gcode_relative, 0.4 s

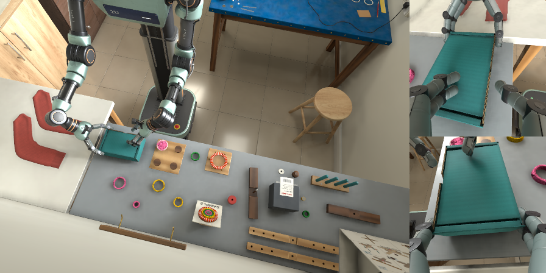R 571 -86 39, 1 67 -74, 100 -2 0, 118, tips 0 -70 146, 12 65 147, -12 66 147. L 524 44 65, 23 -70 -68, -97 -18 -14, 55, tips 0 36 146, 12 -35 147, -12 -38 146. Base. Camera 885 445 1131, -38 -5 -92, -21 98 3

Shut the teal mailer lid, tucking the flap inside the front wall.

T1 G91 G1 X-0.1 Y-0.3 Z0.1 A0.0 B0.0 C0.0 S116.2
T1 M100 (thumb) 0.0 -5.5 -1.8
T1 M100 (index) 0.0 6.7 -1.3
T1 M100 (middle) 0.0 8.2 -1.8
T2 G91 G1 X0.5 Y18.0 Z17.4 A0.0 B0.0 C0.0 S65.7
T2 M100 (thumb) 0.0 6.7 0.0
T2 M100 (index) 0.0 -6.3 -0.1
T2 M100 (middle) 0.0 -4.1 1.2
